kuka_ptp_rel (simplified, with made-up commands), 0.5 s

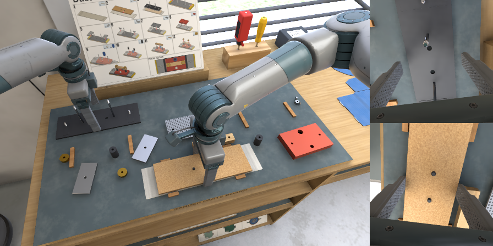R joints 81 17 -103 119 -106 80 15, 435 -4 37, 0 0 -100, 100 -1 0, 93. L joints 83 37 -98 77 87 -77 -49, 706 287 55, 0 0 -100, 100 1 0, 110. Torso joints 761. Base. Camera 161 124 632, 59 -16 -79, -26 -96 0

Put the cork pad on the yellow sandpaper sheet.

R: PTP_REL {A1 -0.21, A2 -0.09, A3 -0.27, A4 0.06, A5 -0.66, A6 0.03, A7 0.28}
R: GRIP(110.0)
L: PTP_REL {A1 -0.01, A2 -0.02, A3 0.01, A4 -0.05, A5 0.01, A6 0.00, A7 -0.04}
